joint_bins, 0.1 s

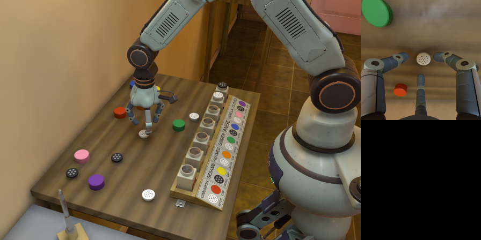R joints 10 32 104 1 37 -56, 473 -87 899, -1 0 -100, 71 71 -1, 54, tips 0 -35 147, 30 17 146, -30 17 147. Torso joints 289. Base. Camera 351 749 1570, 1 -79 -61, -100 -5 4

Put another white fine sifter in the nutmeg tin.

127 129 127 128 129 129 98 128 128 128 128 128 128 128 128 128 128 128 128 128
